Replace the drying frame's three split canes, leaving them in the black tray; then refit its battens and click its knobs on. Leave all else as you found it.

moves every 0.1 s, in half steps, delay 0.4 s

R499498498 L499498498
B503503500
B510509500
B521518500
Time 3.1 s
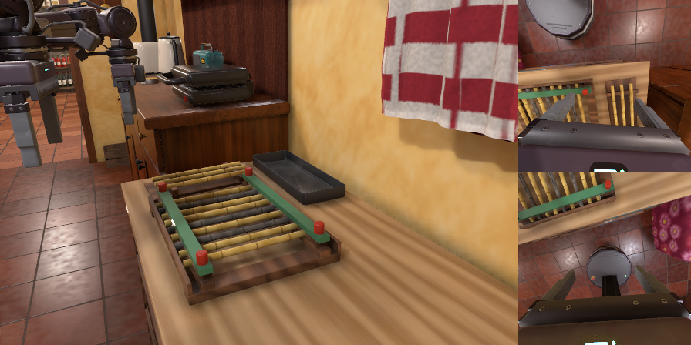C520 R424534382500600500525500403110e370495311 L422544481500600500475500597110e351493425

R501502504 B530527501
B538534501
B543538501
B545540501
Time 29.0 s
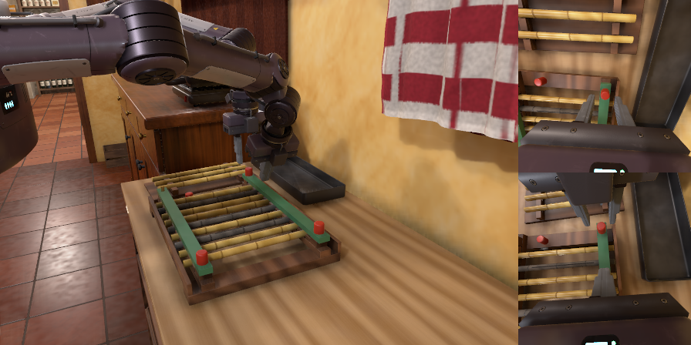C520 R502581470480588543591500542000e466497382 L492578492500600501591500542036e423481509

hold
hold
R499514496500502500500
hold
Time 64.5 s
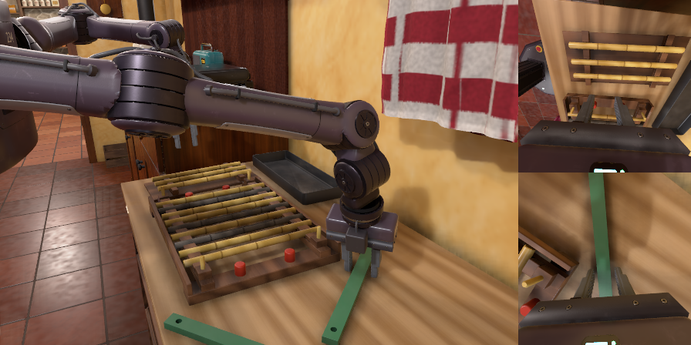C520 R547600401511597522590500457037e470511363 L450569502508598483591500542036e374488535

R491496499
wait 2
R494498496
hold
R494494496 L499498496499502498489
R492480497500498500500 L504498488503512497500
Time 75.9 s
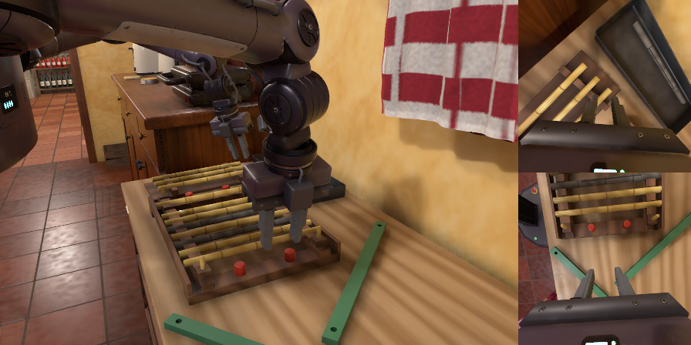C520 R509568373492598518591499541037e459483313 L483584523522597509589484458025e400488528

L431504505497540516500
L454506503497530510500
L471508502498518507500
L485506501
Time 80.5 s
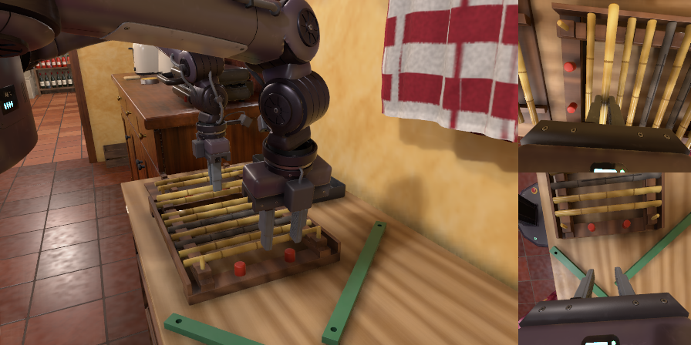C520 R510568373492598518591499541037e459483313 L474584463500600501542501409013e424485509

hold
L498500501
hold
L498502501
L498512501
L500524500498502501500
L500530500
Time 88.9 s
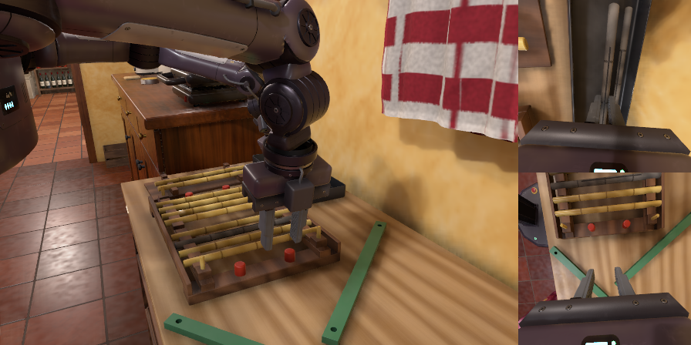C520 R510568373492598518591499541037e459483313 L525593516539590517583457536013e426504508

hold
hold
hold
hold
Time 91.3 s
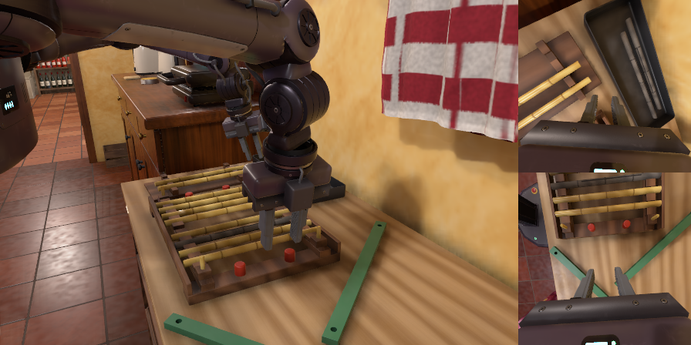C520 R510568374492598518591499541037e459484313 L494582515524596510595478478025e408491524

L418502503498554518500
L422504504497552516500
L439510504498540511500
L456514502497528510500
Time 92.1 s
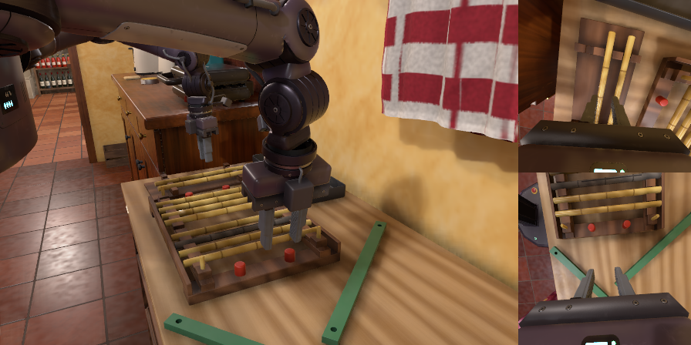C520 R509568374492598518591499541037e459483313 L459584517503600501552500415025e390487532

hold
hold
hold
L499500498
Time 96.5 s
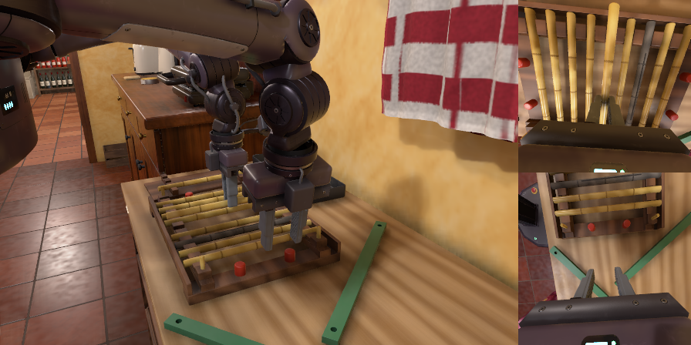C520 R510568373492598518591499541037e459483313 L485584440500600501542501409013e437486489

L497500503
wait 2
L496498501
hold
L496500501
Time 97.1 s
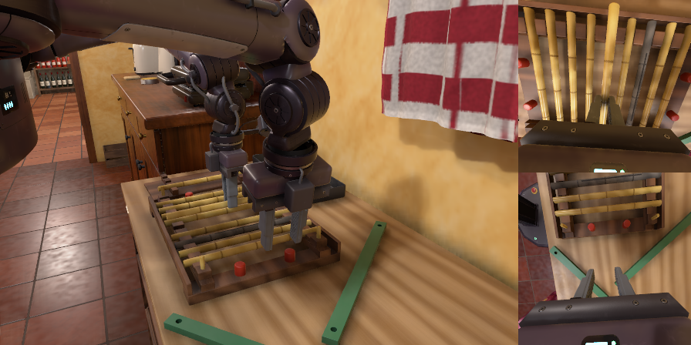C520 R510568373492598518591499541037e459484313 L485584440500600500542500409013e436486489

L496512500498500501500
L496524500
L498528501
L500526500500500500512
L498520501
L496512501
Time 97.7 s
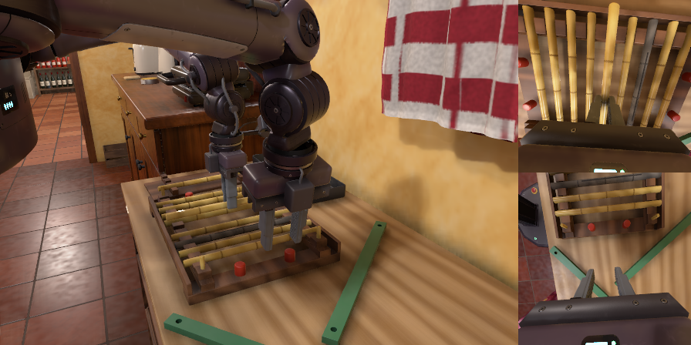C520 R509568373492598518591499541037e459484313 L484585440500600500542500409013e437487490

L496506501
hold
hold
L498498501
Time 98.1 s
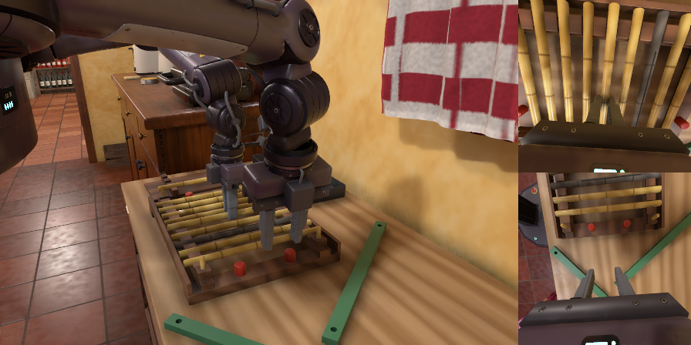C520 R510568373492598518591499541037e459484313 L484591440499600500542500409013e437491489

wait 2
L496482501
L497464499
L505450485
L514446469
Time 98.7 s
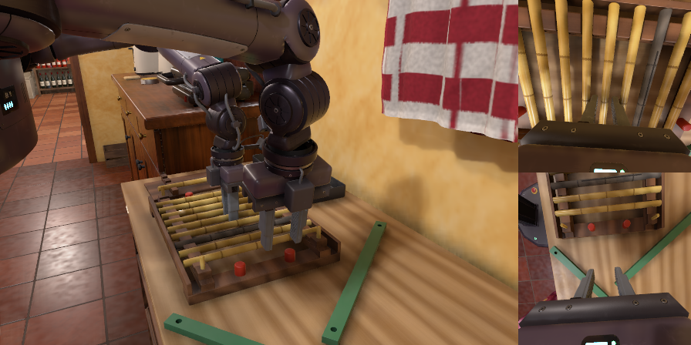C520 R510568373492598518591499541037e459484313 L484592440499600500542500409025e438491489

L521464449502500499500
L528486438
L521502449
L513506467499500498500
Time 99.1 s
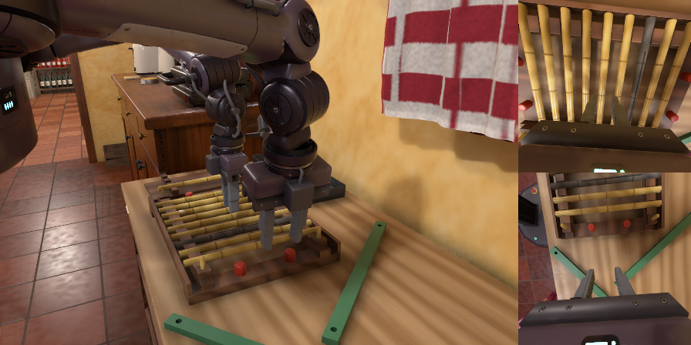C520 R509568373492598518591499541037e459484313 L485584438499600500542500409025e437488488

L503508486
L499506498
L498504501
hold
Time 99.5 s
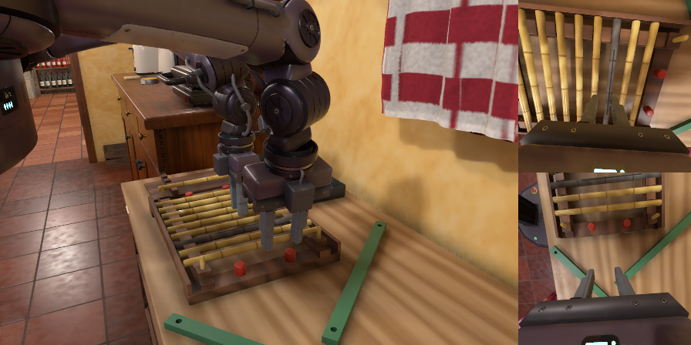C520 R510568373492598518591499541037e459484313 L491581426499600501542501409025e441487476

hold
hold
L498514501
L500532500e504514488
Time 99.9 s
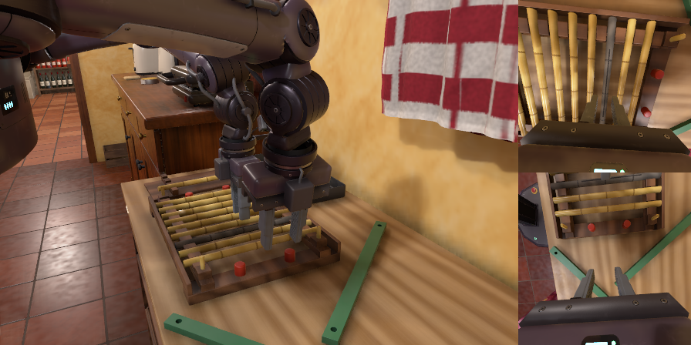C520 R509568373492598518591499542037e459483313 L491583425500600500542500409025e441488474

L500538500
L500532500499500498475
L496524501
L497514503500500500500
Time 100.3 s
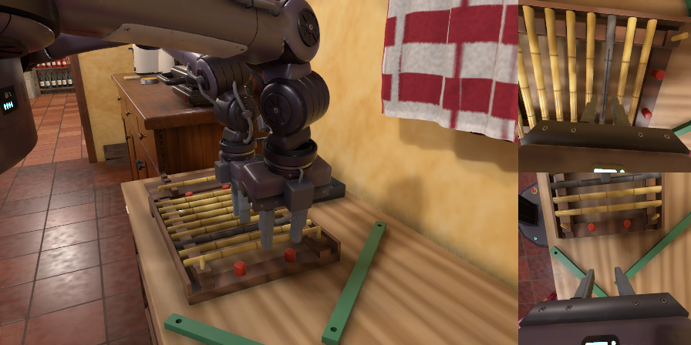C520 R509568373492598518591499541037e459483313 L491585424500600500542500409025e442489474

hold
hold
hold
hold
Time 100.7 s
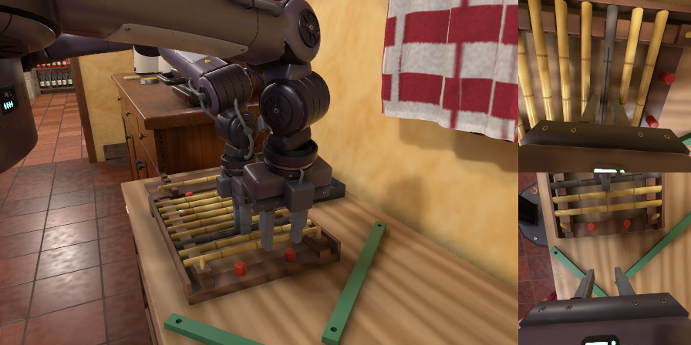C520 R510568373492598518591499541037e459483313 L492592424500600500542500409020e442493473

hold
L496480501
L497462503
L501452513501494497500
L505452526501486497500
L516466560502470493500
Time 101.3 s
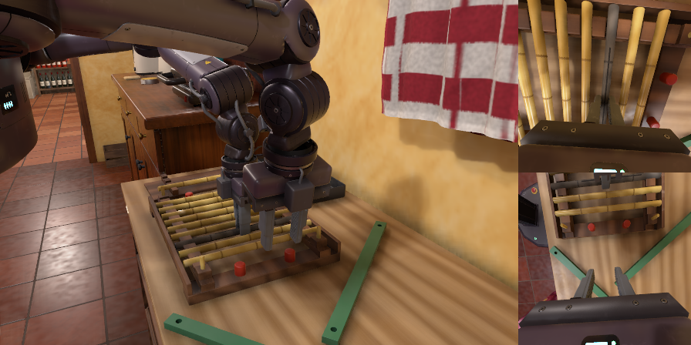C520 R510568373492598518591499541037e459483313 L492592424500600500542500409013e442493472

L524486591503456490500
L529494605502450489500
L529496605499448487500
L527496605499448487500
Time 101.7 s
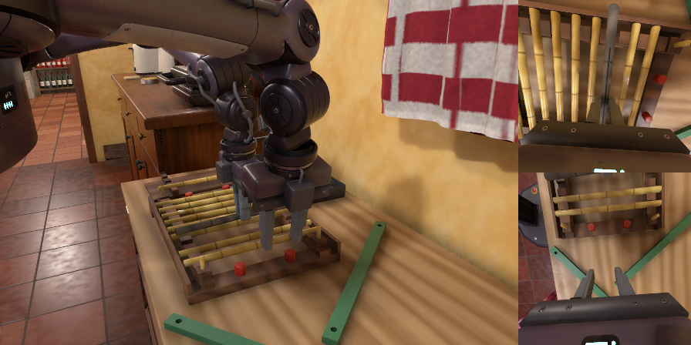C520 R509568373492598518591499541037e459483313 L493583427501600501547500412013e441488475

L527496605499448485500
L529496605499448485500e478502543
L529498605497450486500
L528496603496450484500
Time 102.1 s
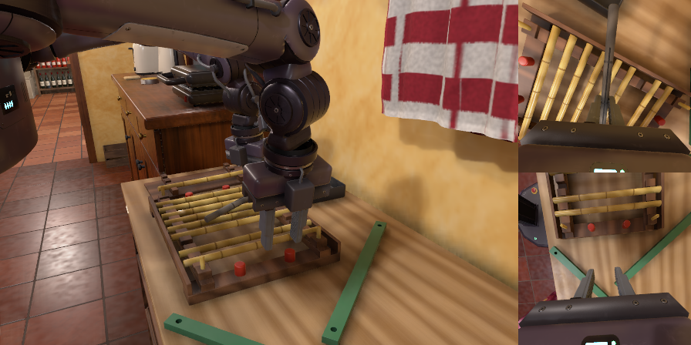C520 R510568374492598518591499541037e459483313 L499581449509600504575496435013e437488489

L528498603495448482500
L529498605494450483500
L529498605492450484500
L528500601492452484500
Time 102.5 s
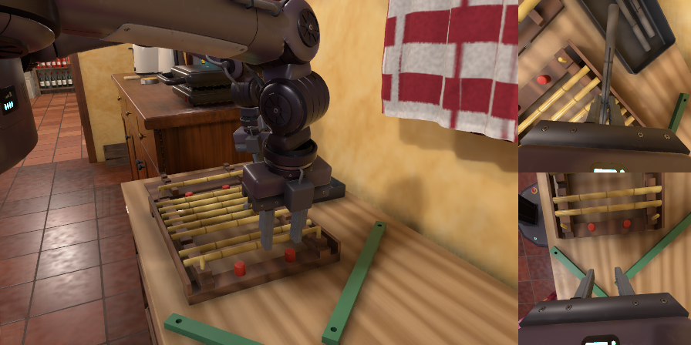C520 R510568373492598518591499541037e459484313 L506580472517598507594486469013e431489500

L524504591492456484500
L518508570493466488500
L512512549496478491500
L505510524498488494500
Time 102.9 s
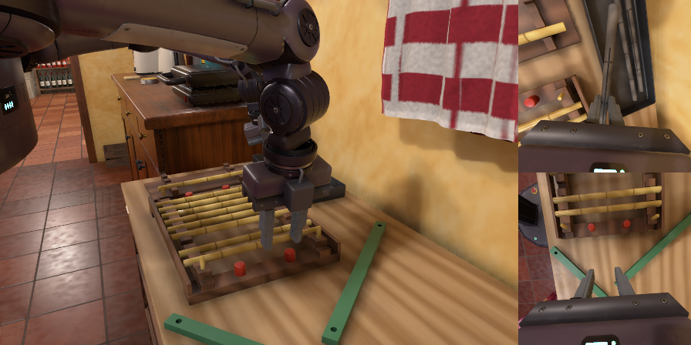C520 R510568373492598518591499541037e459484313 L512580495525596511596474509013e426493508

L501508508
hold
L497500499500500500500
hold
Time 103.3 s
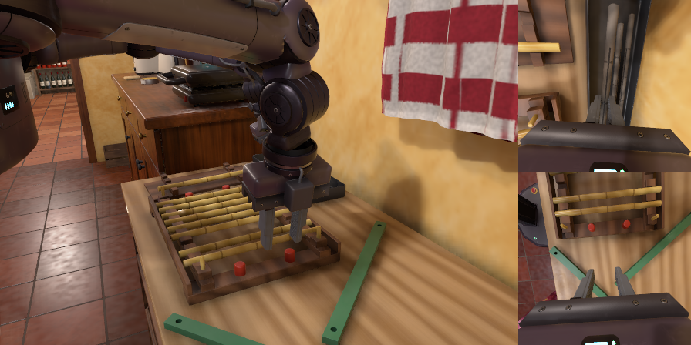C520 R509568374492598518591499541037e459484313 L517583512531594514587466535013e424497511

hold
hold
hold
L497500497
hold
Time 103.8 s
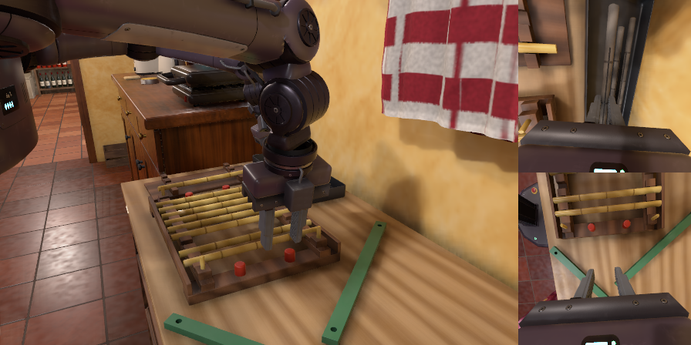C520 R510568373492598518591499541037e459484313 L518584513531594514586466537013e424498511

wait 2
L503512501
L510528505
L515540507
L518544508
L515540507
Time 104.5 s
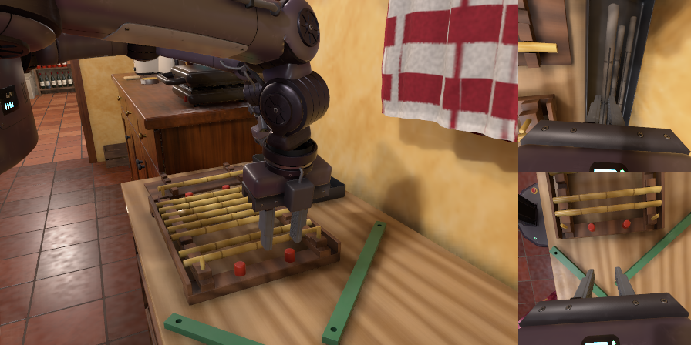C520 R510568373492598518591499541037e459484313 L518584513531594514586466537013e424498511

L510530505499500498510
L505518502499500498509
L501508502
L498502501
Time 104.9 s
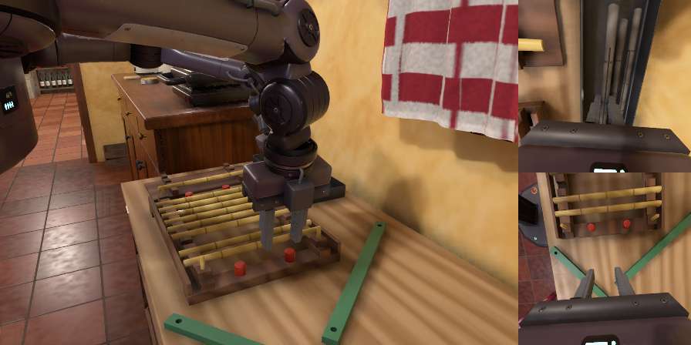C520 R510568373492598518591499541037e459484313 L521593514531594514586466537013e428503506

hold
hold
hold
hold
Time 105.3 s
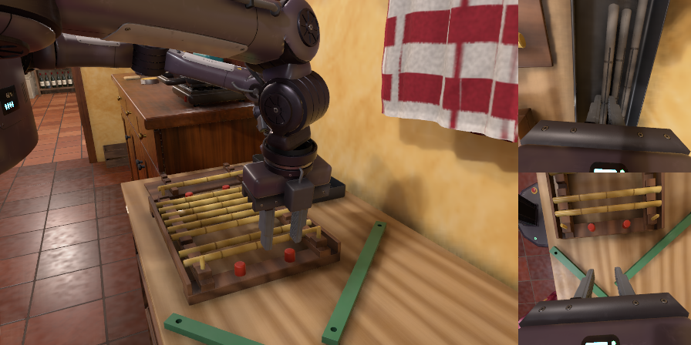C520 R509568373492598518591499542037e459484313 L524598515532594513586466537013e430507502

hold
hold
hold
hold
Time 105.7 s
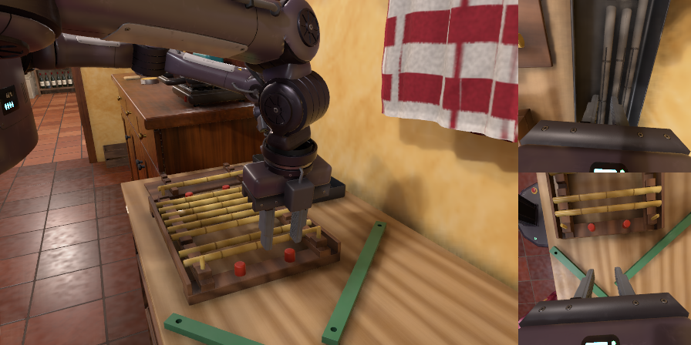C520 R510568373492598518591499541037e459484313 L524598515532594513586466537022e430507502

hold
hold
hold
L489478498
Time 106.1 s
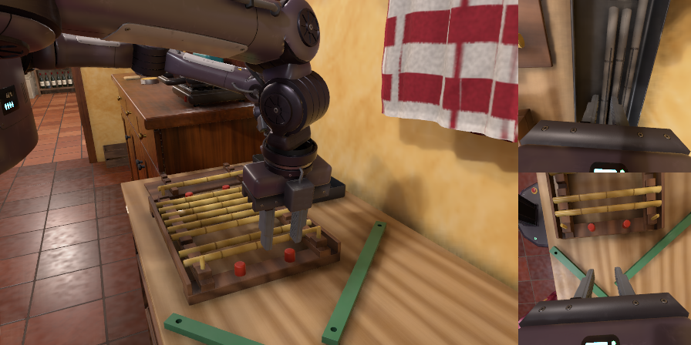C520 R510568373492598518591499541037e459484313 L524598515532594513586465537022e430507502

L480454493500500500503e489466521
L466430489501504502500
L453422488504514505500
L436446490507532512500
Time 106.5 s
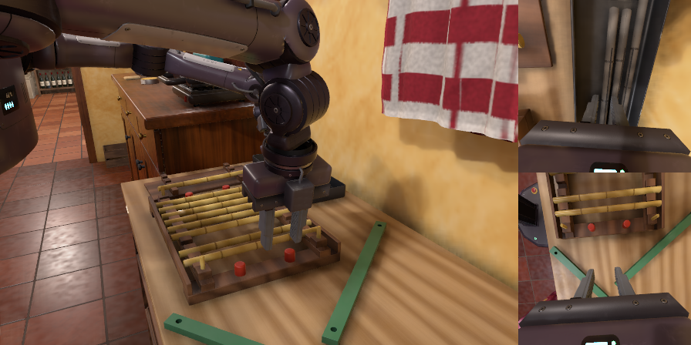C520 R510568373492598518591499541037e459484313 L524598515532594513586465537022e430507502

L422480491509548518500
L419498494510554520500
L419500496510556520500
L421500494507556519500
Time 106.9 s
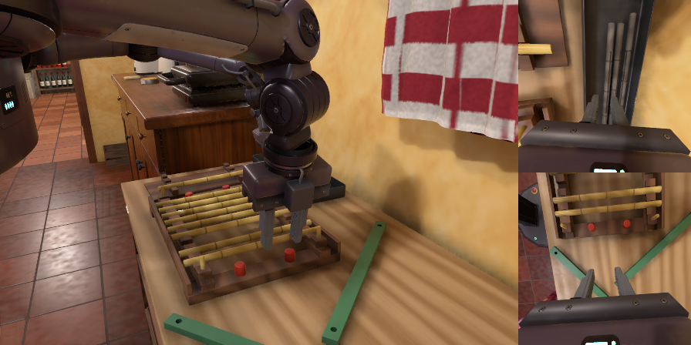C520 R509568373492598518591499542037e459483313 L517584513531594514588466532022e424497511

L419500494505556518500e471480520
L419500496505556518500
L421498496504558516500
L421500494502558516500
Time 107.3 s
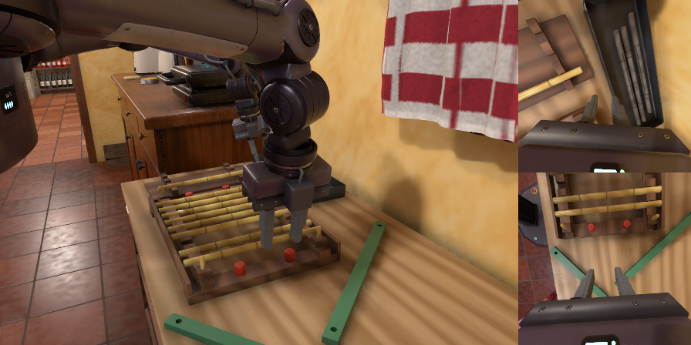C520 R510568374492598518591499541037e459483313 L500582511522597510597478493025e415491519

L421500494502556516500
L423500495499556515500
L426504496497554514500
L441510497497542510500
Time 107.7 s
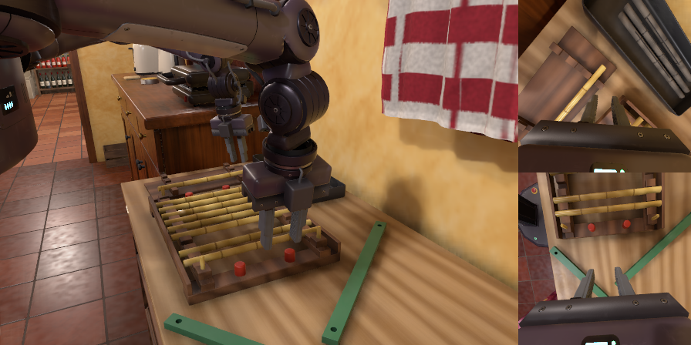C520 R509568373492598518591499541037e459484313 L483582510513599506587491451025e406487525

L460514496498530507500
L478514498500516504500
L491512499499506503500e507498497
L496506500
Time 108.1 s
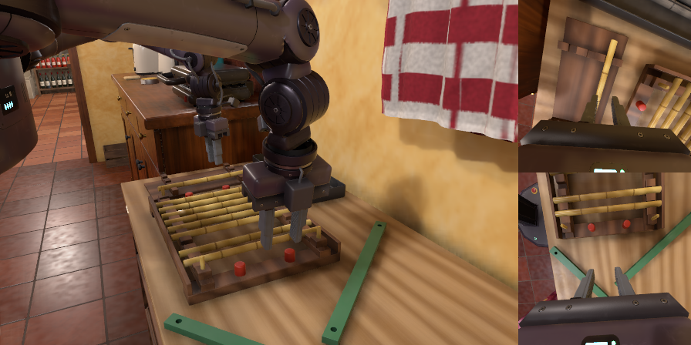C520 R509568374492598518591499541037e459484313 L466583509504600502558499419025e398486529

hold
hold
hold
hold
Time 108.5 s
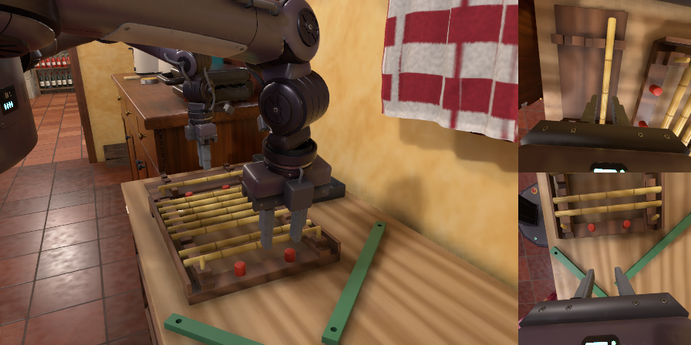C520 R509568374492598518591499541037e459483313 L460586508500600500546500411025e396487530

hold
L500498500
hold
hold
L499500498
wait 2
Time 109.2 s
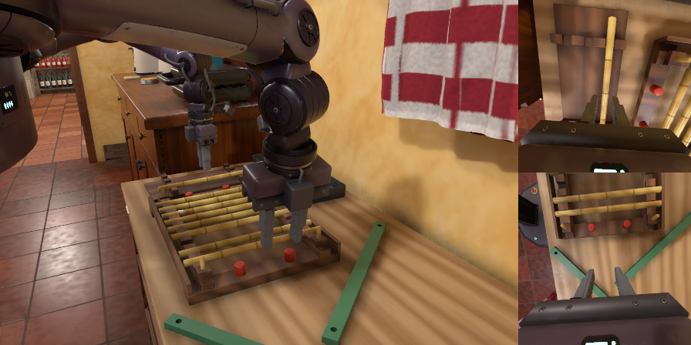C520 R509568374492598518591499541037e459483313 L460586508500600500546500411025e396486530

L499514498
L499530496
L499538498
L500534500502498499475e509528501
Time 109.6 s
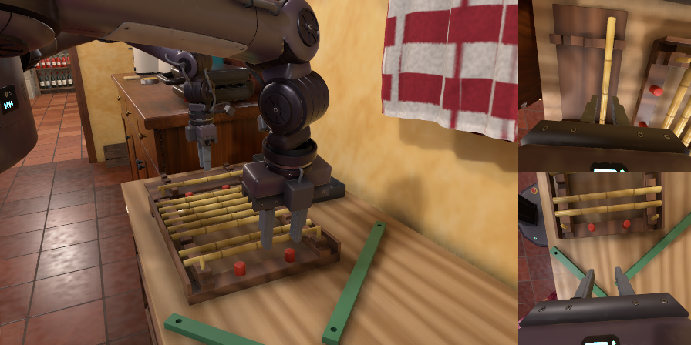C520 R509568374492598518591499541037e459483313 L460586508500600500546500411025e396486529

L497524499
L496514500500500500500
hold
L498502501
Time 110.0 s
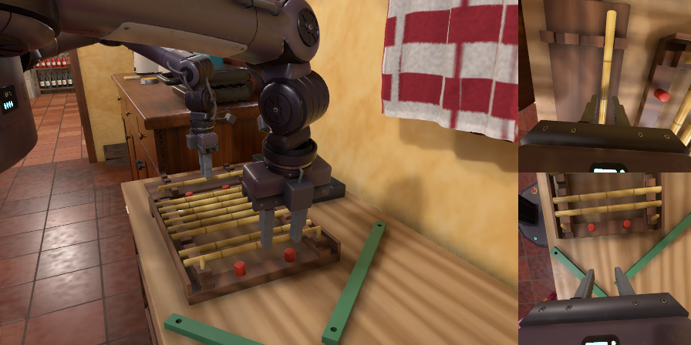C520 R509568374492598518591499541037e459483313 L461593508500600500546501411025e398489529

hold
hold
hold
hold
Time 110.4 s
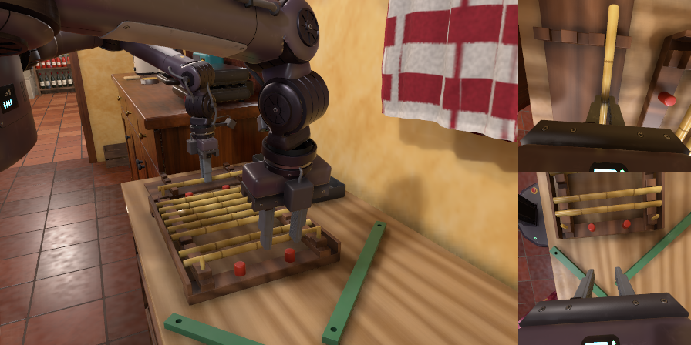C520 R509568373492598518591499541037e459483313 L461596508500600501546501411013e398492529

L499484496
L501464491
L509442469
L517432444
L525440424500502500500
L529458414500502500500
L532470409500502500500e563482457
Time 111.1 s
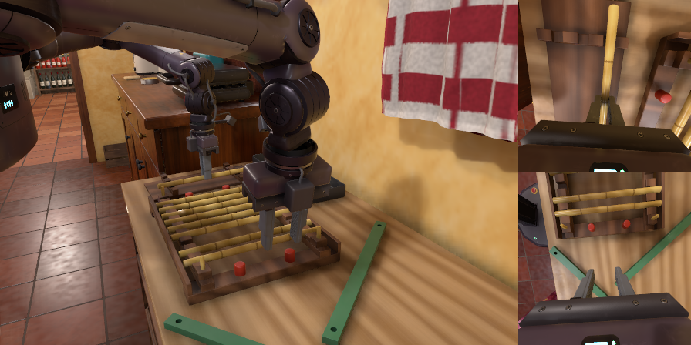C520 R510568374492598518591500542037e459483313 L461592507500600501546501411013e398491529

L530480405e566480449
L532486404500502500500e567474440
L532490404e566482437
L532494404499502498500e562494434
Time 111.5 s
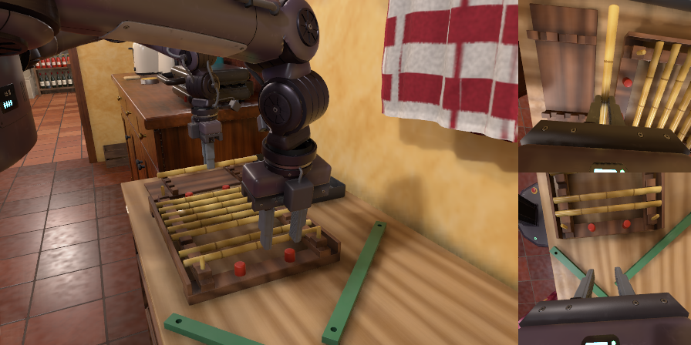C520 R509568373492598518591499541037e459483313 L467580492500600501546500411013e405486525

L532498404
L535498406
L533498406500502500500
L532500404
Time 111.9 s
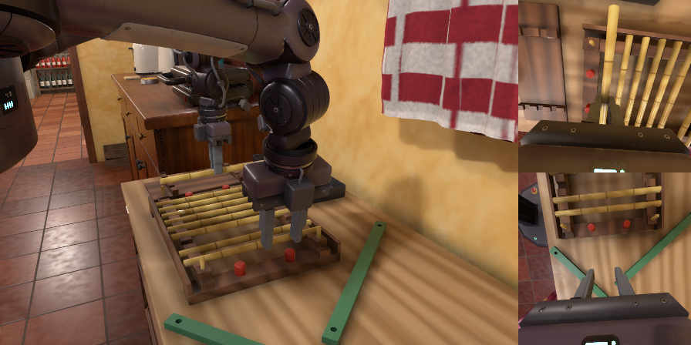C520 R510568373492598518591499541037e459483313 L474577471500600501545501410013e420481513

L532504404
L531510411499502498500
L526516422
L517522444
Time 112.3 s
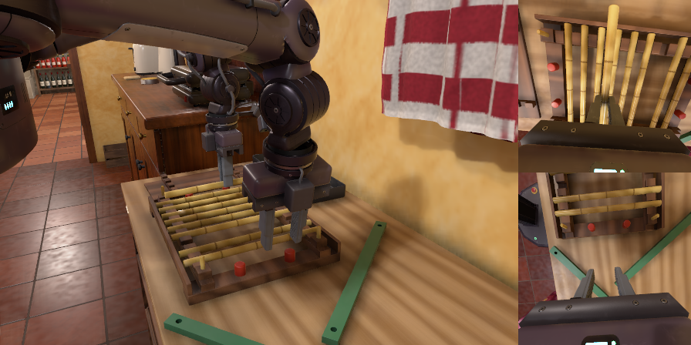C520 R510568373492598518591499541037e459483313 L482576449500600501543501410013e432482497

L509524469
L504518488
L501510497e503504486
L498504501
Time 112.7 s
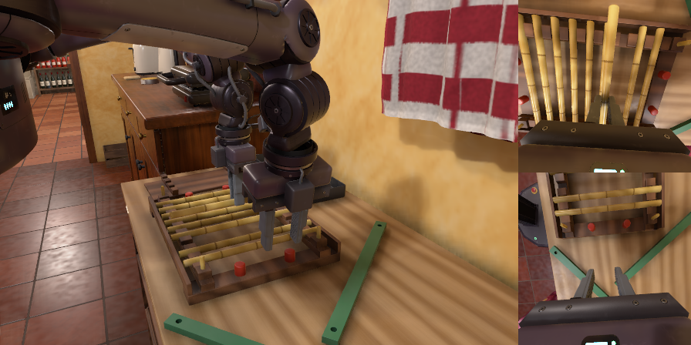C520 R510568373492598518591499541037e459483313 L490579429500600501542501409013e440486479

hold
L496500501
hold
hold
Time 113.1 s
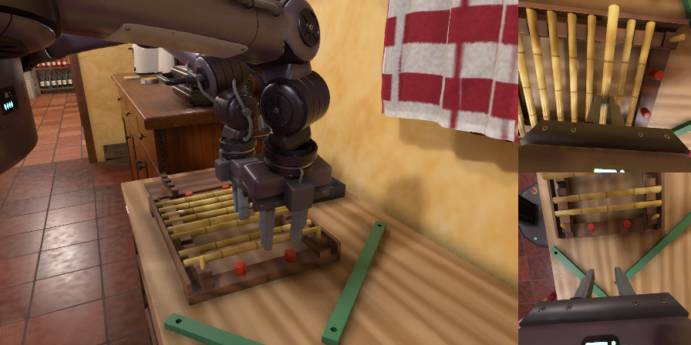C520 R510568373492598518591499541037e459483313 L492583425500600501542501409013e441488473

hold
hold
hold
L497498503
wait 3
L496512501498500501500
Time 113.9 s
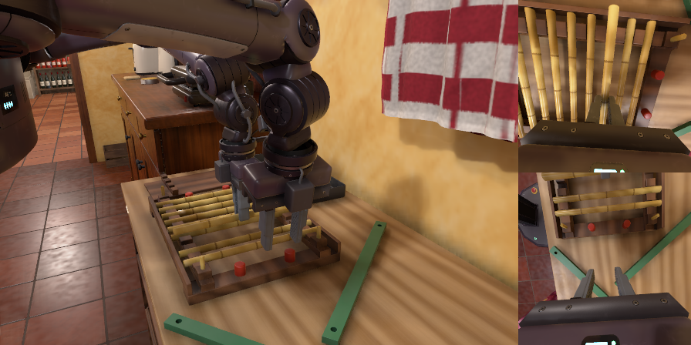C520 R510568373492598518591499541037e459483313 L492584425501600501542501409013e442488473

L496524500
L498528501
L498526501500500500512
L496520501
L496512501
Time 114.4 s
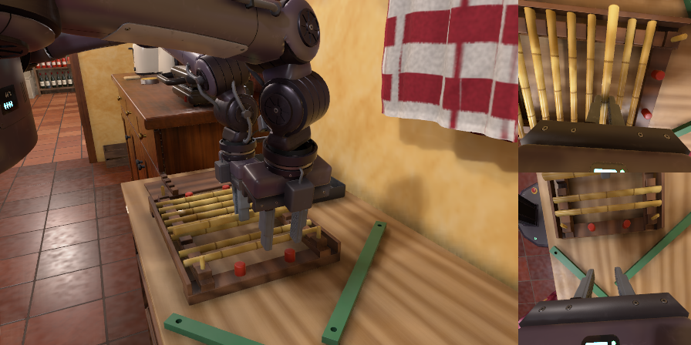C520 R509568373492598518591499541037e459483313 L491585425500600500542500409013e442489474

L498504501
hold
hold
hold
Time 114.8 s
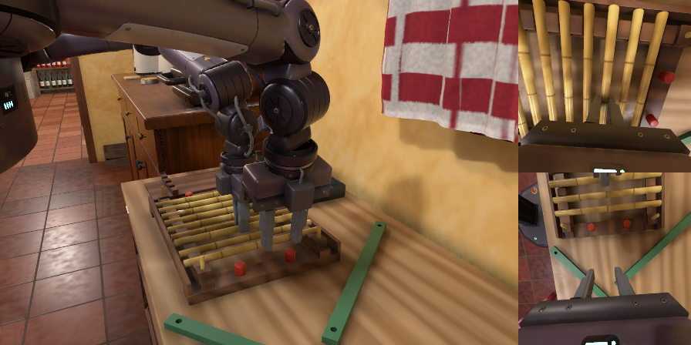C520 R510568373492598518591499541037e459483313 L491591425500600500542500409013e442492473

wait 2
R513498512500510500500 L496478501
R531498527500522500500 L495454504500500500511
R553502544500538500500 L490432514498494501500
R571506557499550498500 L483420530497484499500e484446536
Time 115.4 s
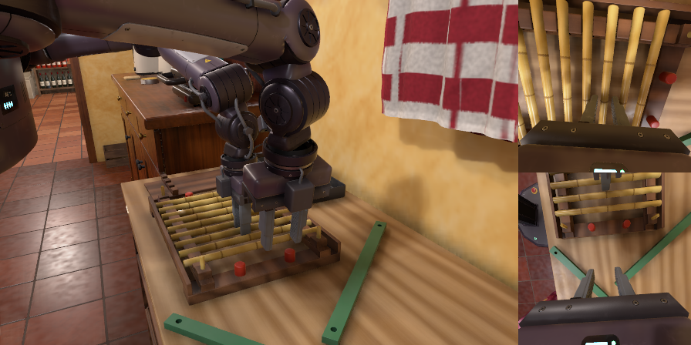C520 R510568373492598518591499541037e459483313 L491591425500600500542500409025e442493473

R579508562501554497500 L472432556497470499500e472444562
R578514560504556499500 L456452576496456500500e463470589
R578526560504556499500 L450470587493450498500e455492602
R575538557504552499500 L451480591493448498500e446488595
